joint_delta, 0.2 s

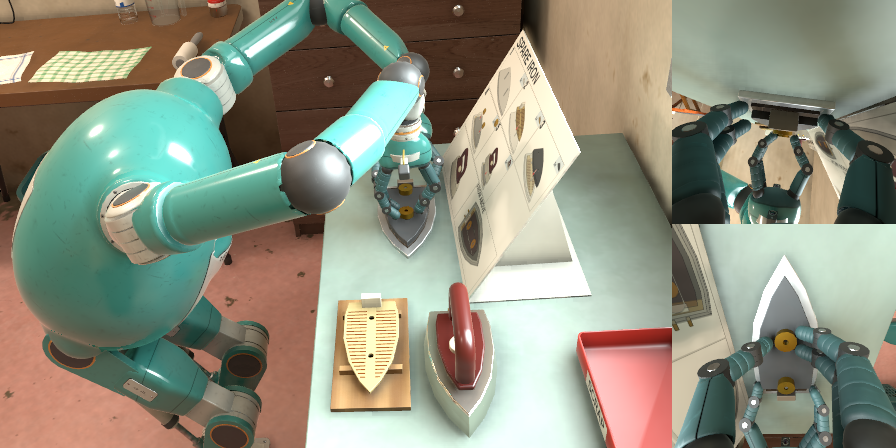R joints 142 55 -91 99 -67 86 71, 492 -60 48, 0 -1 -100, -100 -3 0, 24, tips 0 -21 145, 12 21 147, -12 20 147. L joints 127 77 -97 108 -29 43 28, 492 47 23, -9 -79 -61, 99 -4 -9, 77, tips 0 47 146, 12 -47 147, -12 -46 146. Torso joints 320. Base. Camera 491 -1167 830, -9 80 -59, 99 4 -9

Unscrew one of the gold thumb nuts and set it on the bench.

R520499466500515479770499t500500500i500499500m500499500 L495498496500496498496485t500473497i500541491m500500500
